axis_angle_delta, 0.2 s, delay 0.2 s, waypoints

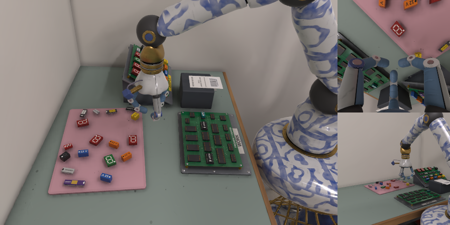R 548 -20 81, -1 1 -100, 36 -93 -1, 23, tips 0 -19 133, 17 9 132, -17 10 132. Base. Camera 524 604 594, -3 -78 -63, -100 0 6

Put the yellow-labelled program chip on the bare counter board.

position: 9.0 -6.0 -1.5; rotation: -0.03 -0.01 -1.00 21.4; gripper: 2.3; thumb: 0.0 0.0 0.0; index: 0.0 0.0 0.0; middle: -0.1 0.0 0.0
base: 0.1 0.0 0.0
